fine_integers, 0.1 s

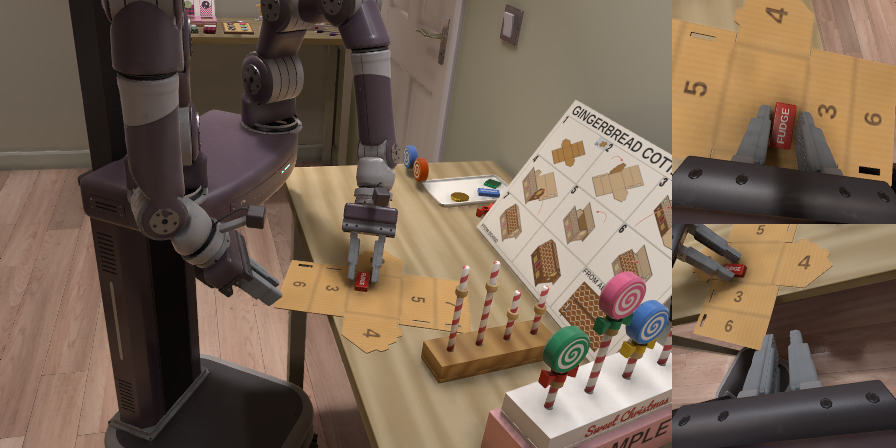R 281 -254 81, 47 49 -73, 60 -79 -14, 16. L 372 -63 23, 13 -55 -82, -97 -24 0, 31. Base. Camera 633 -950 633, -30 82 -48, 93 37 6
28119,-25445,8071,-25182,-7714,-9070,1595,37229,-6340,2272,21227,-16562,6572,3092,0,0,0

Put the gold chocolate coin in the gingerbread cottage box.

28133,-25451,8067,-25179,-7712,-9070,1595,37221,-6379,3186,21229,-16562,6573,3092,-11,-15,0
